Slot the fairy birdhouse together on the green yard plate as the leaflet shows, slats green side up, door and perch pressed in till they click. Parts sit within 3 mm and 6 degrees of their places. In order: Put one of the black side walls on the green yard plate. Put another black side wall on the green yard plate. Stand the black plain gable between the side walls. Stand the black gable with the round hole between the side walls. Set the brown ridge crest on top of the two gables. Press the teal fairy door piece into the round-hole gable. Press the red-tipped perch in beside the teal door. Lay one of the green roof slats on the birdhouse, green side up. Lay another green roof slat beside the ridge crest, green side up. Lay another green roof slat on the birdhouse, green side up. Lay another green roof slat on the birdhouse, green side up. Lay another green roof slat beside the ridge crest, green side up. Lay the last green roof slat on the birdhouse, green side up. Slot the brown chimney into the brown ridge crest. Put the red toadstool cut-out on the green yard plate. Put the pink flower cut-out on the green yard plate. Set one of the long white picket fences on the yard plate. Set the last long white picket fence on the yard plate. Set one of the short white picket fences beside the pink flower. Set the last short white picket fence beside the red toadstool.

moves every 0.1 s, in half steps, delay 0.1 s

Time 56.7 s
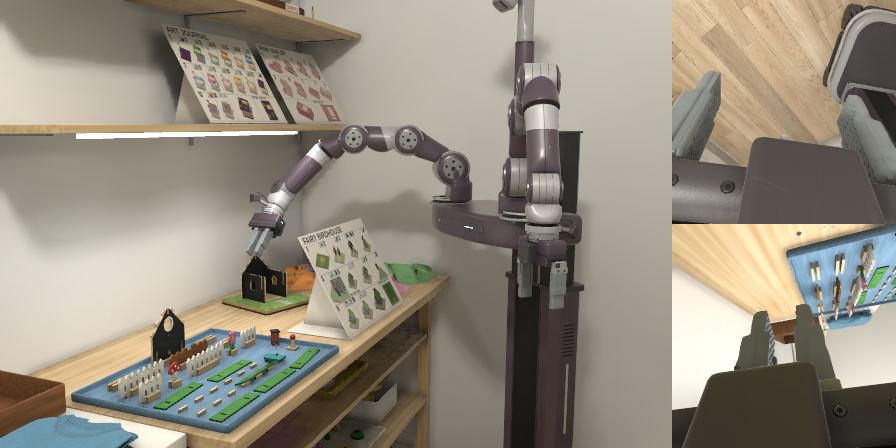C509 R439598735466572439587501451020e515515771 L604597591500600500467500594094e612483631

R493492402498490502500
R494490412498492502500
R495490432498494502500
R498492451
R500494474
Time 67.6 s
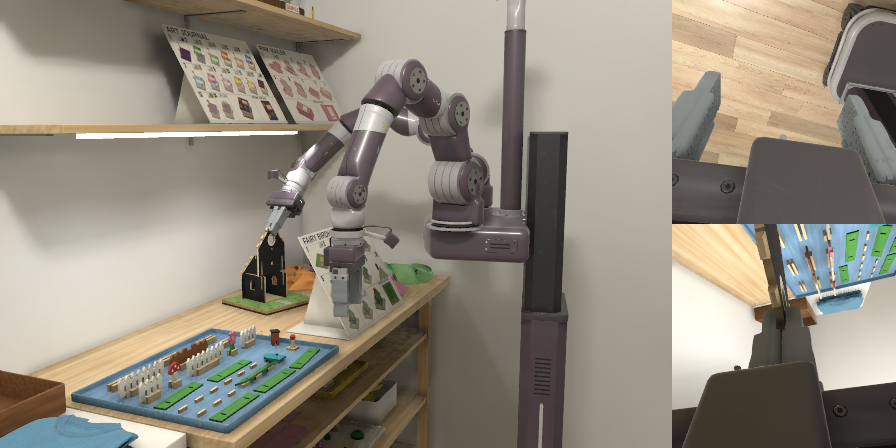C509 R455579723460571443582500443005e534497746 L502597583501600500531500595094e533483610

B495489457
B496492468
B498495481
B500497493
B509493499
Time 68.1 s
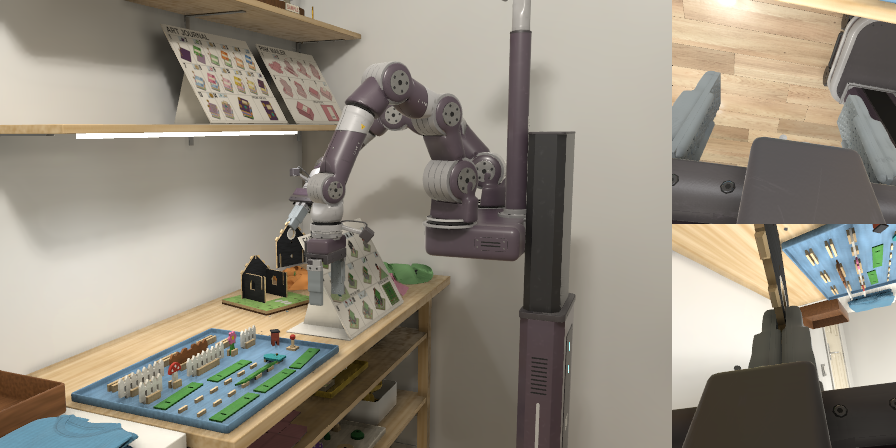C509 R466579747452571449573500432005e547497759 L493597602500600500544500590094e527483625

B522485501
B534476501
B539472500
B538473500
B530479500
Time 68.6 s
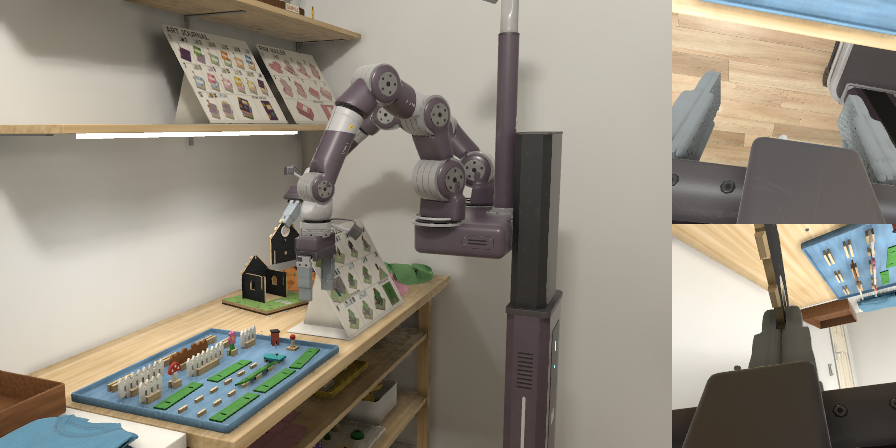C509 R458580763452571449573500432005e538497776 L485597618500600500544500590094e518483642

B517488500
hold
hold
hold
hold
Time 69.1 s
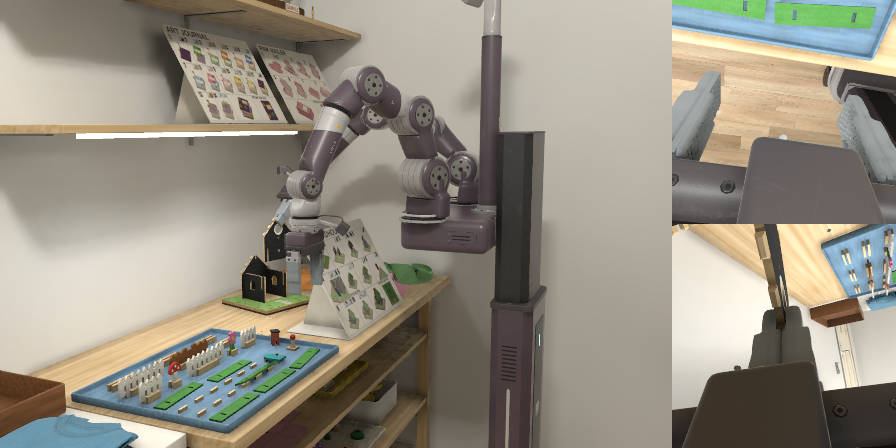C509 R455579767452571449573501432005e536497780 L482597623500600500544500590094e516483646

hold
hold
hold
hold
hold
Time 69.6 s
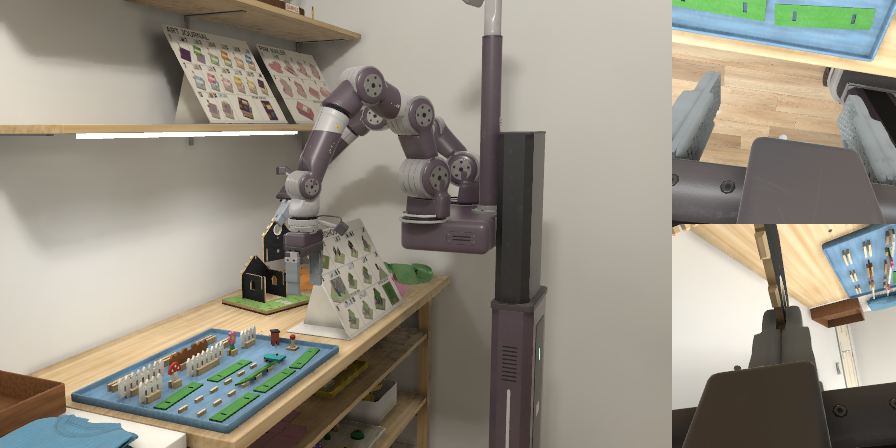C509 R454579769452571449573500432005e535497780 L481598624501600500544500590094e516483646

hold
E504500
E524503
E555507
E589512
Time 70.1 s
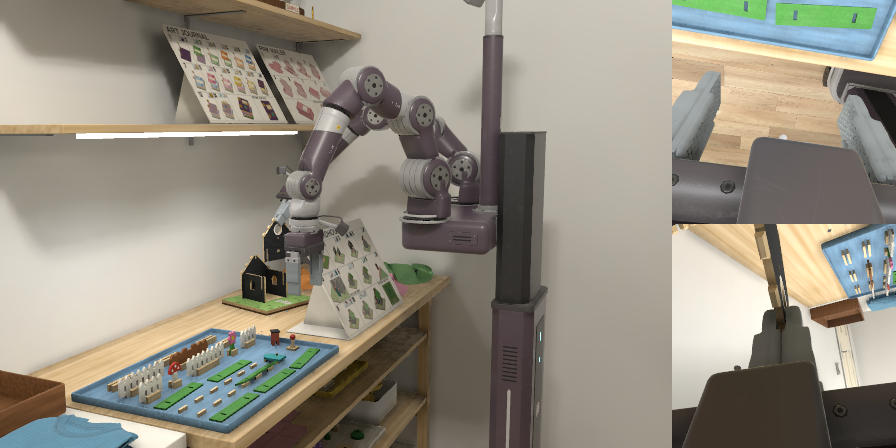C509 R454579768452571449573500432005e535497780 L481598624501600500544500590094e516483646

E613515
E620516
E608514
E579511
hold
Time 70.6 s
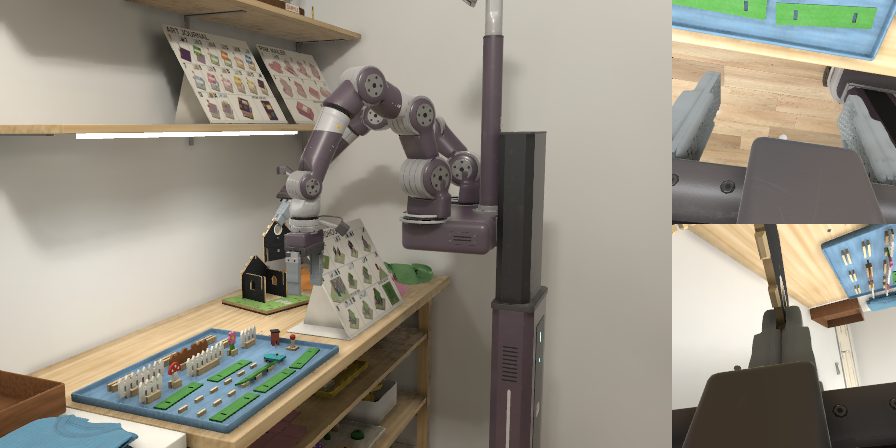C509 R454579768452571449573500432005e535497780 L481598624500600500544500590094e516483646

hold
hold
hold
hold
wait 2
R498516502
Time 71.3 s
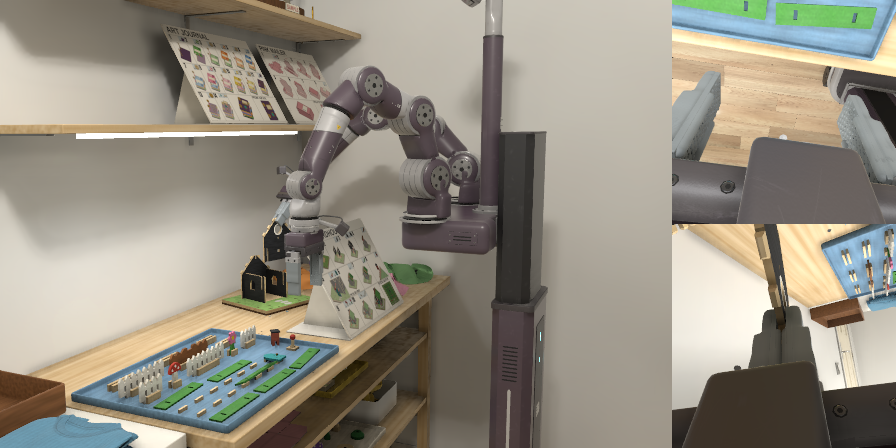C509 R454579768452571449573500432005e535497780 L481598624500600500544500590094e516483646

R494536506
R483540509
R479534513
R485518509
R496504504500500502500
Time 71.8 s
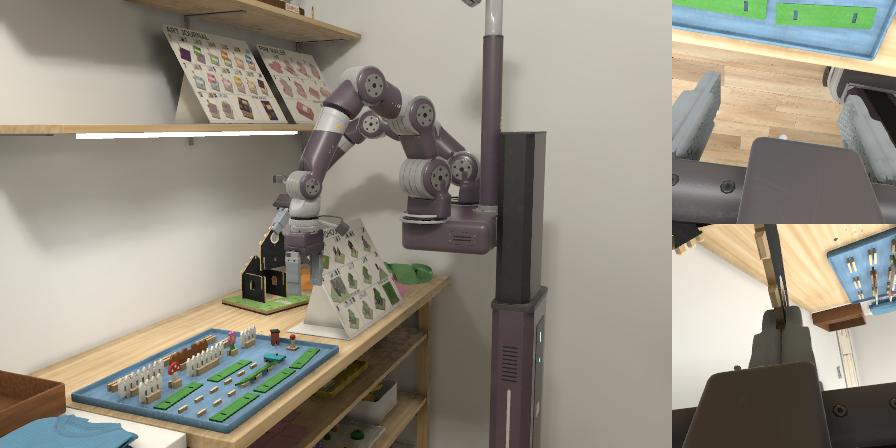C509 R450588770453572449573500432005e531506782 L481598624500600500544500590094e516483646

hold
hold
R504504502
R504514502
R504516502
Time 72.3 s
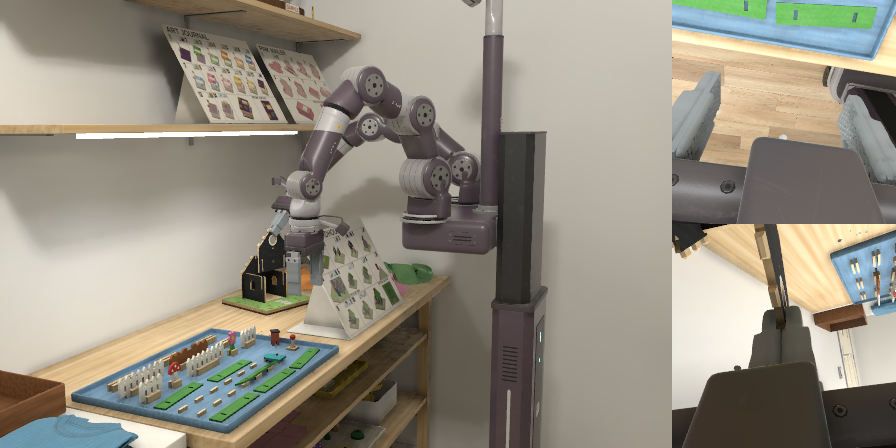C509 R450588770452571449574500432005e531506782 L481598624500600500544500590094e516483646

R504512502
R504510500
R504512500
R502520500
R502526502
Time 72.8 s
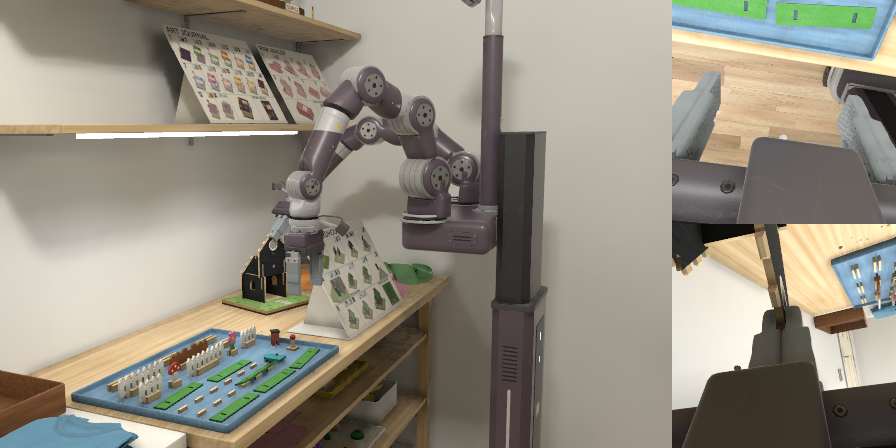C509 R450592770452571449574500432005e530509783 L481598624500600500544500590094e516483646

R502530502
R504526502
R504516500
R502508500
hold
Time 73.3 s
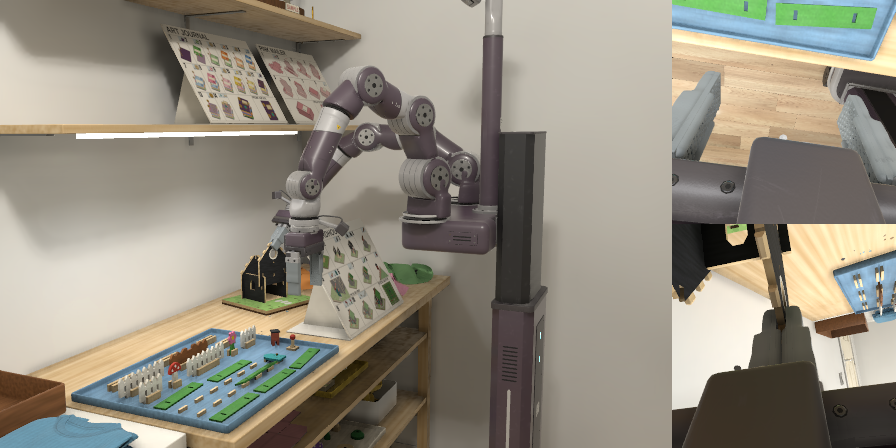C509 R450599770452571449574500432005e528514783 L481598624500600500544500590094e516483646

hold
hold
R504500502
R502504500
R502508500
R502508500
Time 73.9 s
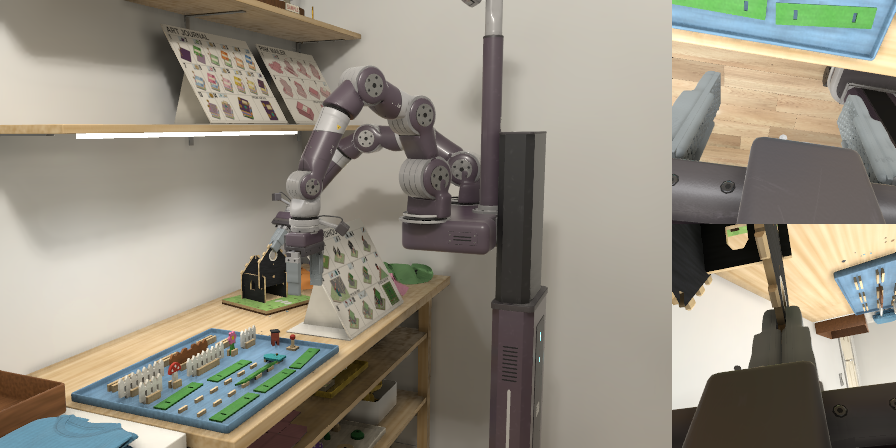C509 R450600770452571449574500432005e528515783 L481598624500600500544500590094e516483646

R504508502
R504508502
hold
R502500500
R502498500
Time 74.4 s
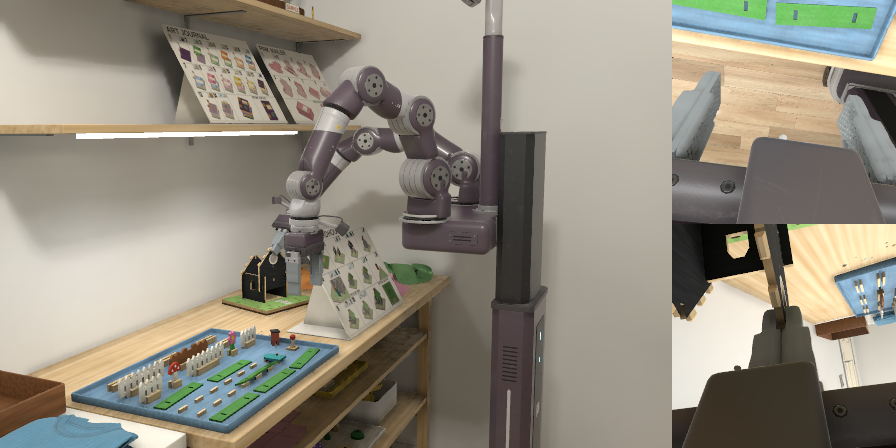C509 R450603770452571449574500432005e528516783 L481598624500600500544500590094e516483646

hold
R502500502 L500498502500498500500
R502508502 L484504505498492502500
R502518502 L465512508494482504500
R502526500 L451518511492474505500
R502528500 L443520512492468505460
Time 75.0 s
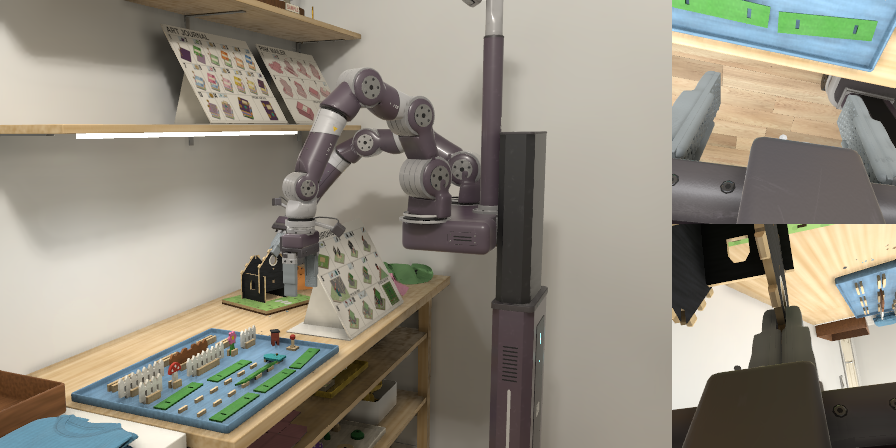C509 R450606770452571449574500432005e527519784 L476599625499600497536503593094e511486647

R504524500 L443518510490464507460
R504518502 L447516509489462509460
R504512502 L451516509491462511467
R504508502498500500516 L453516511491462511500
R502504500 L455514509491462511500
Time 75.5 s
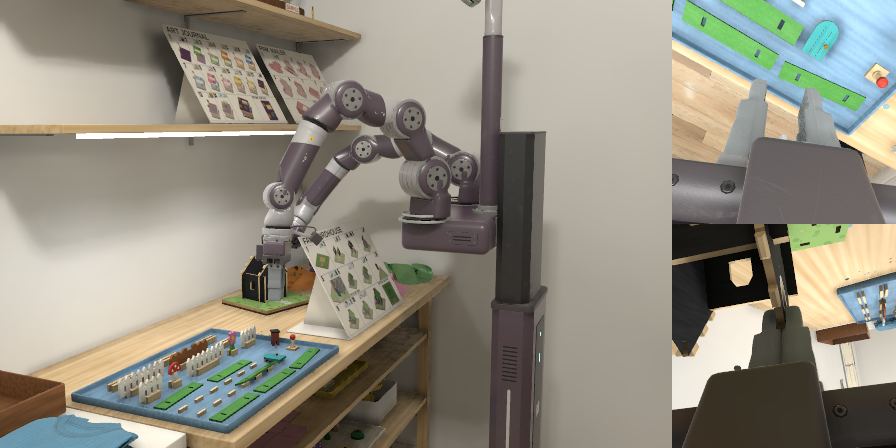C509 R450611770452571448574500432005e526524784 L462605627495599488503512599021e503492651

R504496502 L455514509491464513500
R513474513 L457512507491464513500
R524454526 L457512507491464513500
R534450534504496500500 L457512509493462516500
R540460539508492501500 L459512509493462516500
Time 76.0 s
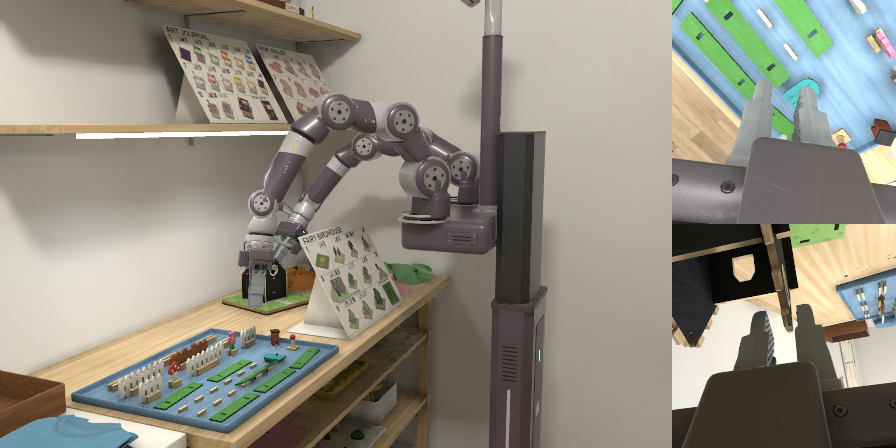C509 R453606774452571448574500432021e529517786 L449609630490597478469519593021e498500656

R553466552516488501500 L457514509493464518500
R568472559520482501500 L455512507493466518500
R584474558526476502500 L455514509493464518500
R591478548528472502500 L455512509493464518500
R590482538528472500500 L455514509495464520500
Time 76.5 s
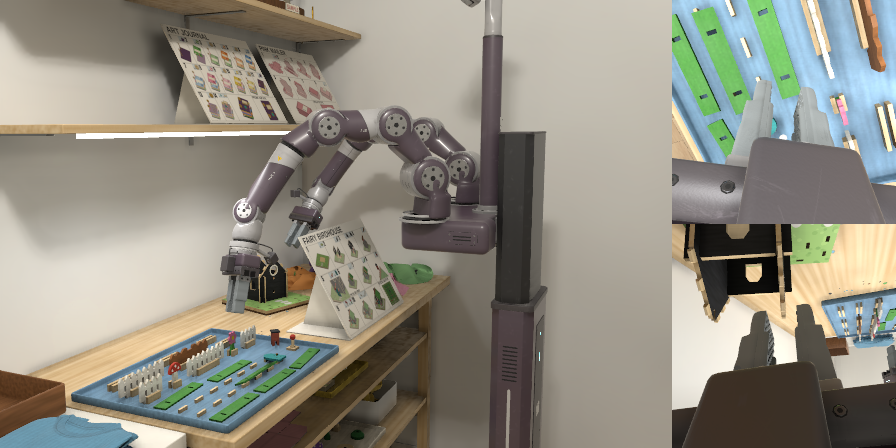C509 R469598787457578455582513445021e539503791 L437613632486594468438517577021e493509660

R588484534526472500500 L451516509495466522500
R584486531526470498500 L447518511495466522500
R582486529526470498500 L443518512495466522500
R580486527526468498500 L441520510497468520500
R581488525524468496500 L445526506497472520500
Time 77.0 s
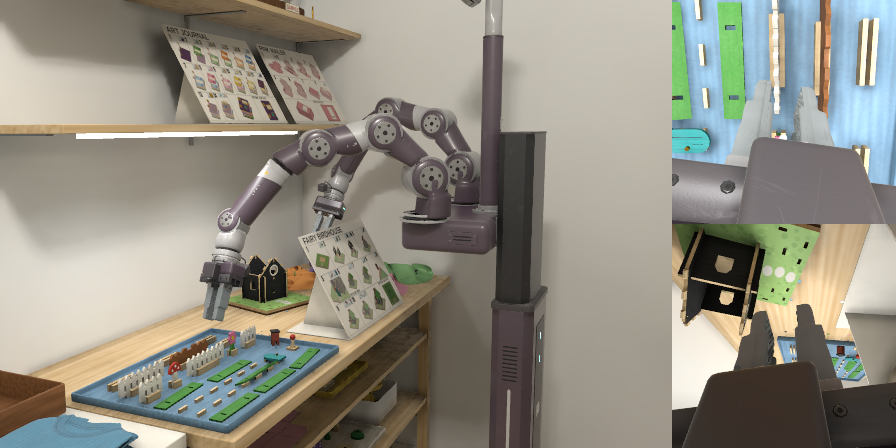C509 R487595795466587464592523468021e547493791 L425618634481589459417508555021e488520664

R579488525524468496500 L460534499497482514500
R579486525522468493500 L476538494497490508500
R579486523522468493500 L490524495
R581486523522468493500
R583488523521466491500
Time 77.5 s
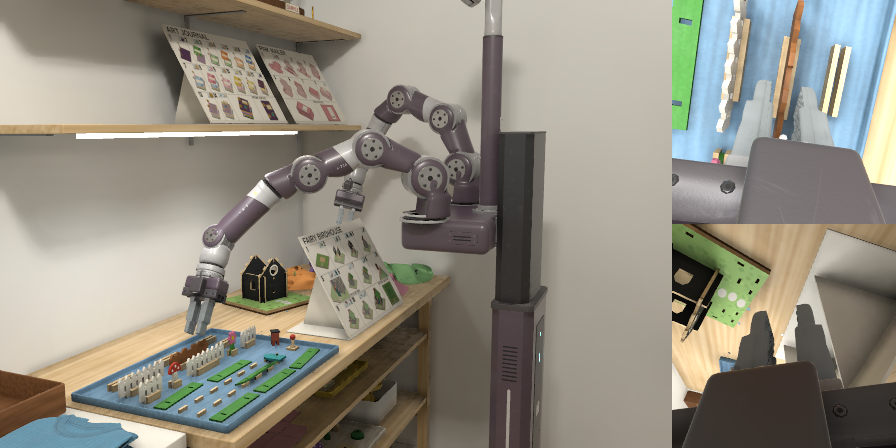C509 R507591801477594475597524500021e557484789 L416626634480587455409501541021e484535666

R585488522519466491500
R587486522519466491500
R589486520519466489500
R595486516519466489500 L502498498
R599486514519468487500
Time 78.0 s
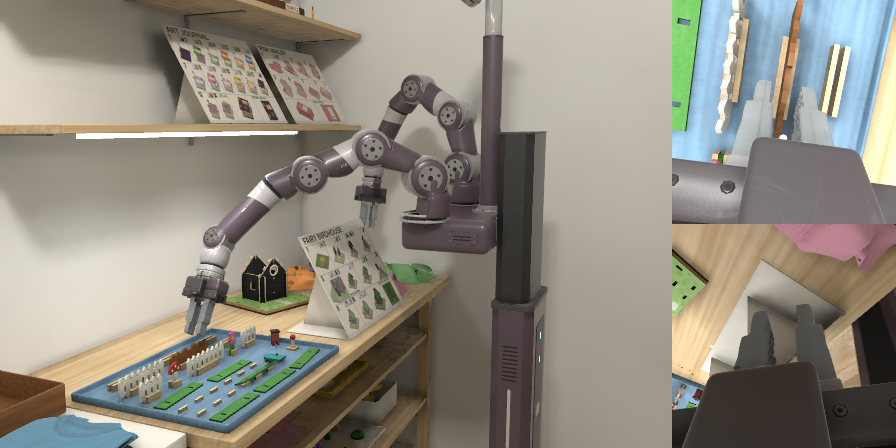C509 R530588807489599489593514535021e570475785 L416626634479587455409500542021e484535666

R600486510515470487500
R596488508513474489500
R580492507509480491500
R560492506507486492500
R536496502504492494500
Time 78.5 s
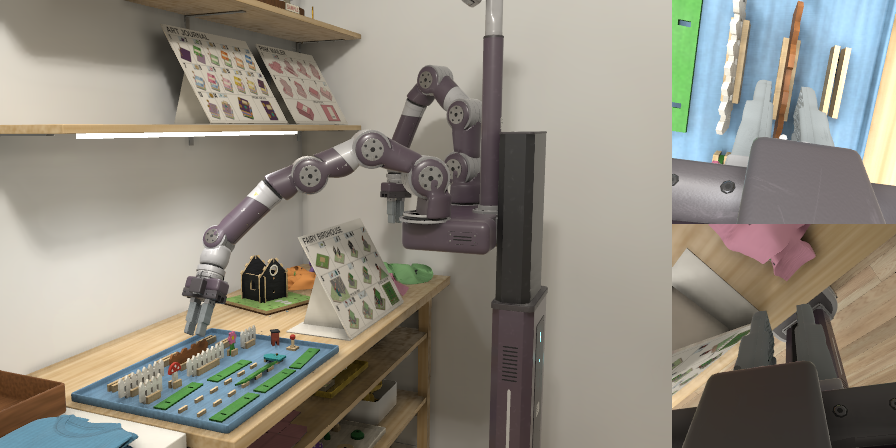C509 R552585810498600499583502556021e580470780 L416626634479587455409500542021e484535666

hold
R506500500500498498500
hold
hold
R502498500
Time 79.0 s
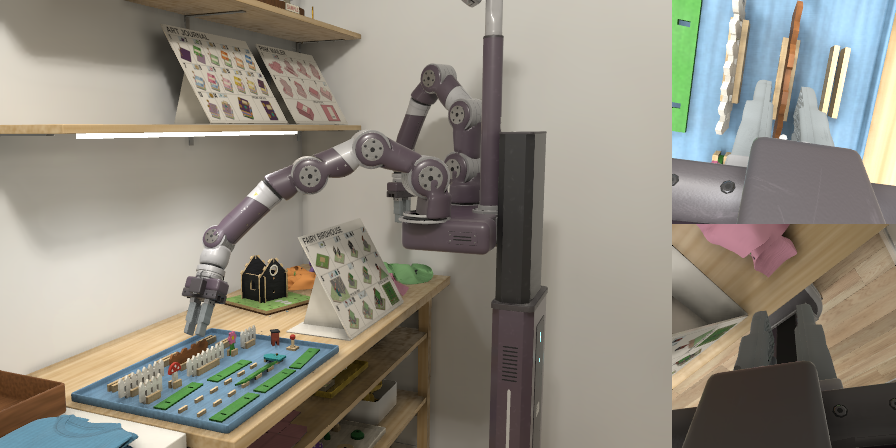C509 R555585810500600500581500558021e581470780 L416626634479587455409500542021e484535666

hold
L502496500
L504494502
hold
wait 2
L498510500500500502500
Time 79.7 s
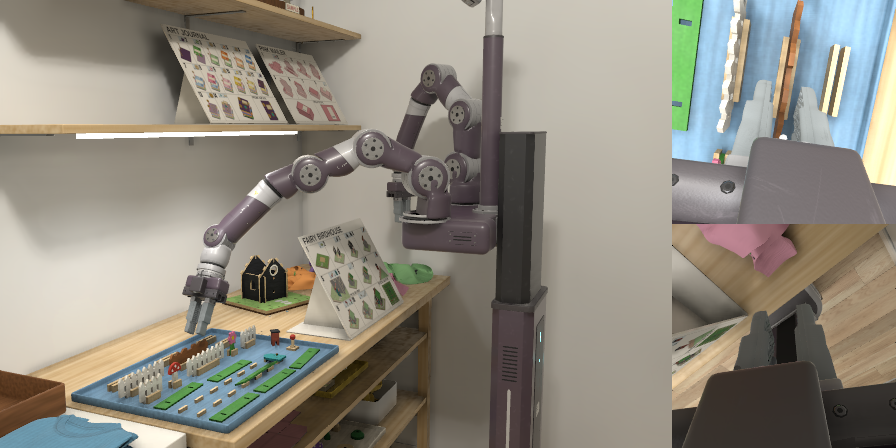C509 R555584810500600500581500558021e581470780 L416626635479587455409500542021e484534666

L494522500500502504500
L496522498
L498514496
L498518494
L497524492
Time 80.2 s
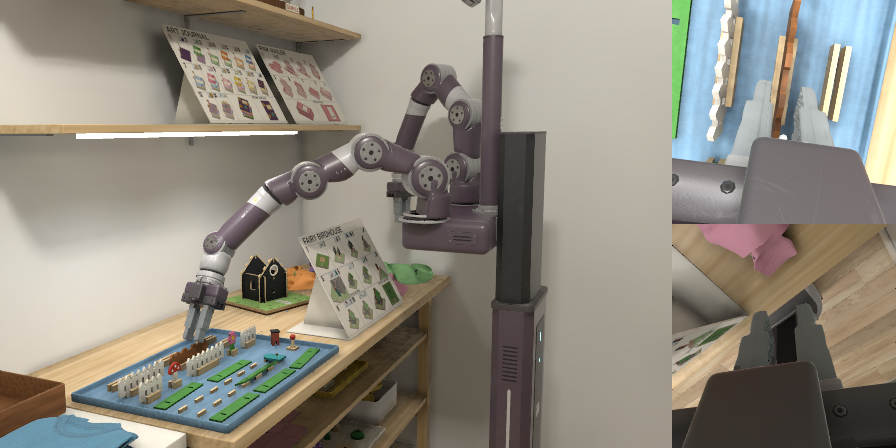C509 R555584810500600500581500558021e581470780 L415630634478586455410499543021e483538666

L499526492
L498520494
L500514496
L500506498
L500502498
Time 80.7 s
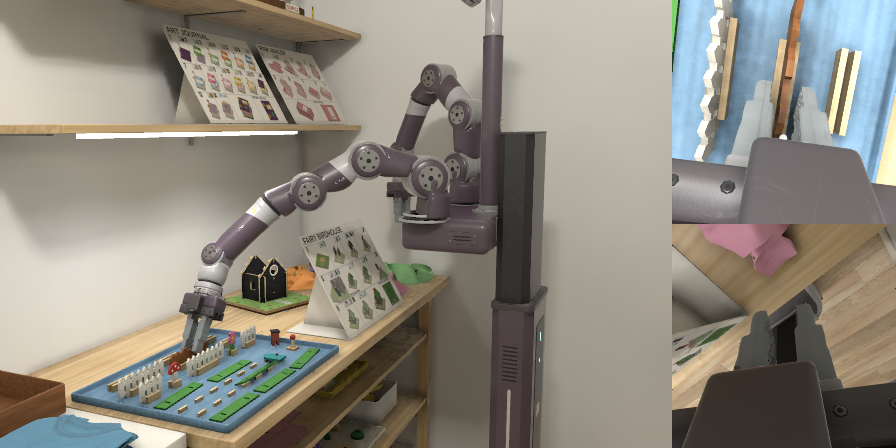C509 R555584810500600500581500558021e581470780 L414637632478586455410499543021e483545664

hold
L502498500
L502496500498500500479
hold
L502498502500500500500
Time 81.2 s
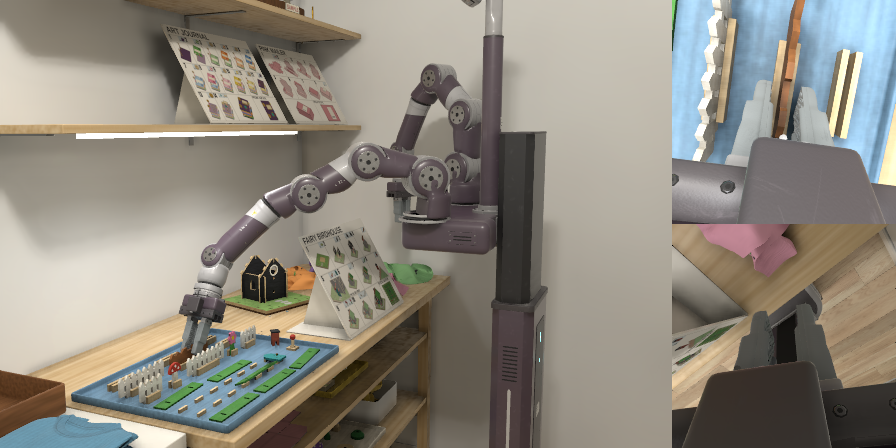C509 R555584810500600500581500558021e581470780 L414637632478586454410499543005e483546665

L502498502
hold
hold
L502490500
L502482500
L502472500
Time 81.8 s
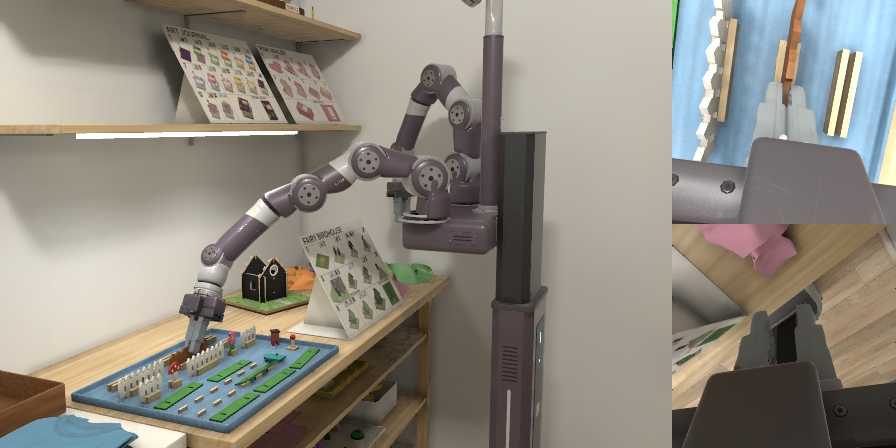C509 R555584810500600500581500558021e581470780 L414635632478586454410499543005e483545664

L504464502
L505458516502504500500
L508454535502510496500
L512458563505520492500
L516462587507528488500
